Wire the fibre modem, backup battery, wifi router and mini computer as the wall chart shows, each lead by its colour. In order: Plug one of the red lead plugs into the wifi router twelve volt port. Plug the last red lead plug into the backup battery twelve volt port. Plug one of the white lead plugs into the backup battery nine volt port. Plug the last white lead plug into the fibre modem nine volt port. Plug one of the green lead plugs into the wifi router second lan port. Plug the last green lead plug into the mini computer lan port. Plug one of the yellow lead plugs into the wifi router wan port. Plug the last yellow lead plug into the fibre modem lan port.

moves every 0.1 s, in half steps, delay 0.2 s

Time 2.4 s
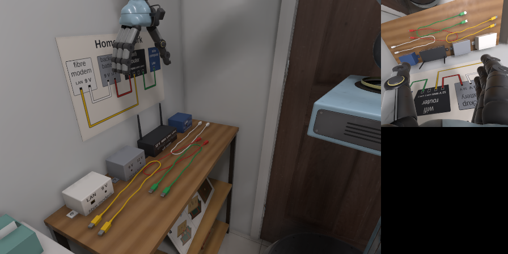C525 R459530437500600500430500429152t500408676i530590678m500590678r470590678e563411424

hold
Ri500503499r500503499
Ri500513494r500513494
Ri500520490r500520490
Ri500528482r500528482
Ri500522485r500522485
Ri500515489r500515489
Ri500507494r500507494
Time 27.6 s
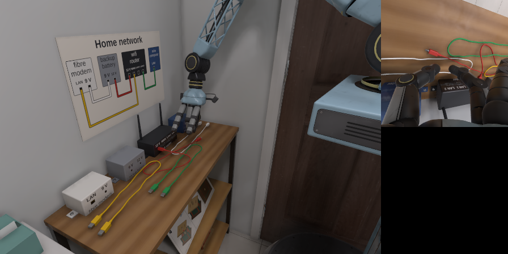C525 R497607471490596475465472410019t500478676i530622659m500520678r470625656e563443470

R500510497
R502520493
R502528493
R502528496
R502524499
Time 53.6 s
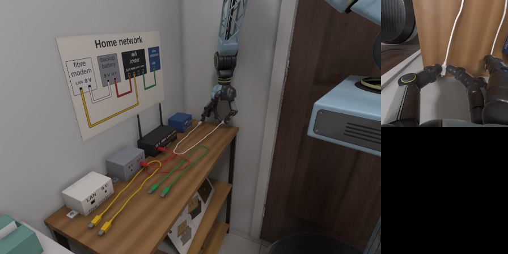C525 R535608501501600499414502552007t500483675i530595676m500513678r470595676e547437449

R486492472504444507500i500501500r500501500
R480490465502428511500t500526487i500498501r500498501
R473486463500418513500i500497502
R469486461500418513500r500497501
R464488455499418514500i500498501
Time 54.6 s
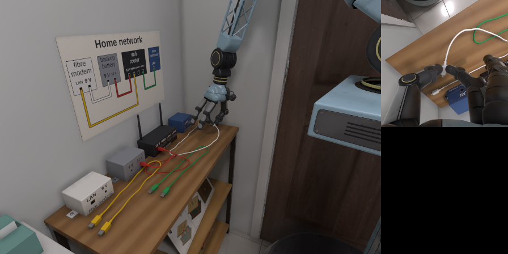C525 R520604481487599493419485444005t500484675i530595676m500512677r470595676e566429459

R428500404492444507500e471516494
R426500402494458505500e462514483
R425500398494474502500e451512471
R425500401496484501500e446508459
R426500400498490501500
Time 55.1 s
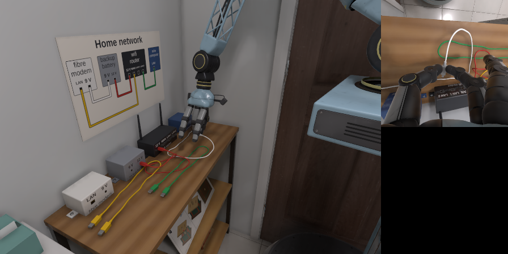C525 R502604457489598481455478413005t500484675i530595676m500512677r470595676e560432457

R426500400498494501500
R426498400498494501500
R428500401498494501500
R429502400
R426506400498496501500e442516433
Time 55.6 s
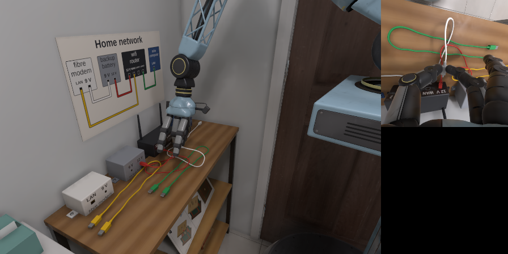C525 R483604433490597479462476410005t500484675i530595676m500512677r470595676e546435445

R428510401
R426514405
R432516421
R438520440
R450522472
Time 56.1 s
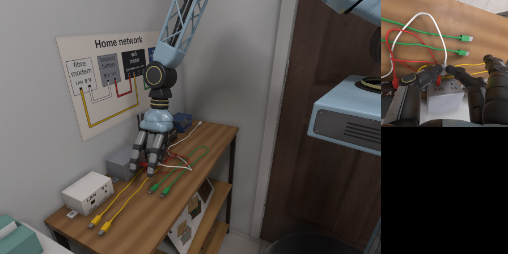C525 R464606409491597478465476410005t500484675i530595676m500512677r470595676e531439429

R462522496
R479512510
hold
hold
hold
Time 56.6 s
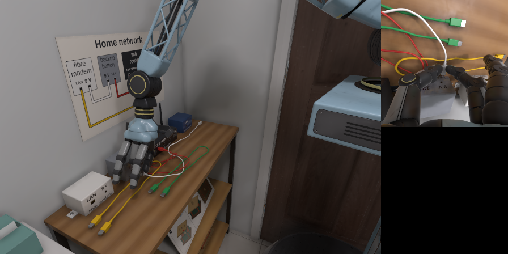C525 R454611404491597478465476410005t500484675i530595676m500512677r470595676e524446424

R500500500
Rt500526486i500516491r500514493
Rr500516491
Ri500516490r500516491
Ri500515489r500515489
Ri500515489r500515489
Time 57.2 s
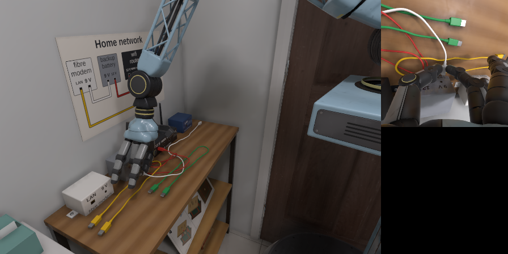C525 R454611404490597478465476410005t500484675i530606671m500512677r470605671e524446424

Ri500511492r500512490
Ri500507494r500508493
hold
hold
hold
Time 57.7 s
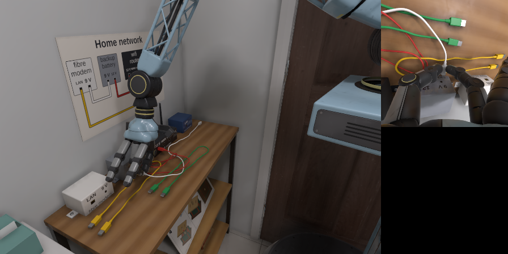C525 R454611404490597478465476410005t500484675i530625657m500512677r470624657e524446424

R491500505500504500500
R482502510500508500500
R481502511
R484502509
R487500506
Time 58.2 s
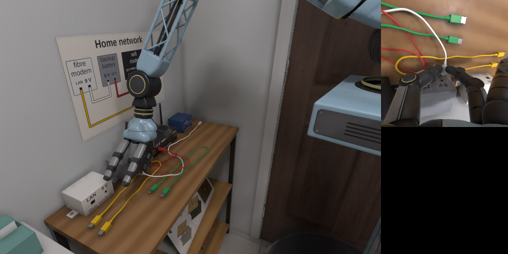C525 R453611405490597478462476411005t500484675i530622659m500512677r470626655e523447424

R490500506
R491500505
R491498505
hold
hold
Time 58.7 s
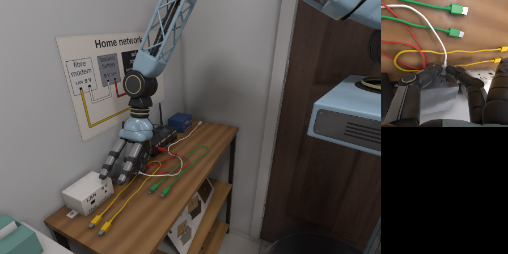C525 R450611407490597478462476411005t500484675i530622659m500512677r470626655e522449424

hold
R491500505
R485502507
R484502509
R484500509
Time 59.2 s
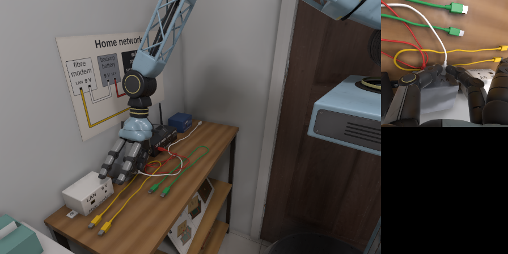C525 R449611407490597478462476411005t500484675i530622659m500512677r470626655e522449424

hold
R490500506
hold
hold
hold
R494500502
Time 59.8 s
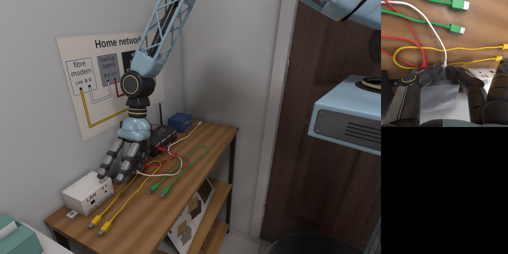C525 R448611408490597478462476411004t500484675i530622659m500512677r470626655e521450424

R500500500
R502500499
R504500499
hold
hold
Rt500520491i500504496m500471485
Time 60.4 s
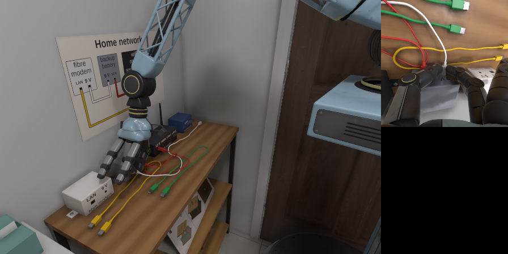C525 R448611408489597478462476411004t500484675i530622659m500512677r470626655e522449424

Rt500507497i500502499m500489496
Rt500499500i500501500m500500501
Rm500501500
R502500499t500499500
R500500500i500499501m500500499
Rt500497499m500502499
Rm500503499
Rt500497499
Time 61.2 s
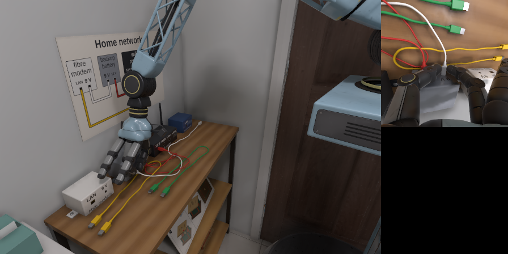C525 R448611408489597478462476411009t500482675i530623659m500515677r470626655e522449424

Rt500498500i500501499m500502500
R503496500t500499501m500502501r500499501
R516480500t500499501i500502498m500502501
R531464505t500499501m500502501
R553464536502496499500i500503497
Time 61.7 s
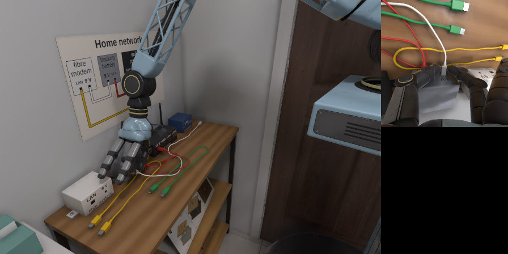C525 R449611408489597478462476411016t500479675i530622660m500518677r470626656e522449424

R568474573503494497500e544462536
R577486598503494497500i500504497e546470550
R576490603503494497500i500504496e548476556
R573496606503492497500i500503497e545484559
R567498608505492496500i500501499
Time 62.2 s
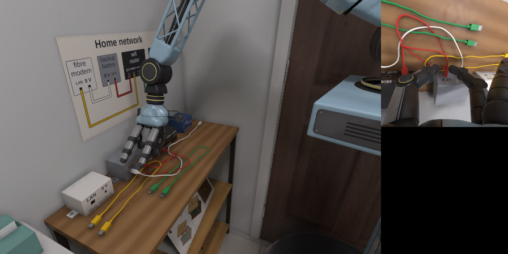C525 R464604421491597480465478409018t500478676i530623659m500519678r470625656e531440430

R561500611506490498500
R557500612506490498500
R557500615506490498500
R557500615506490498500
R558500613506490498500
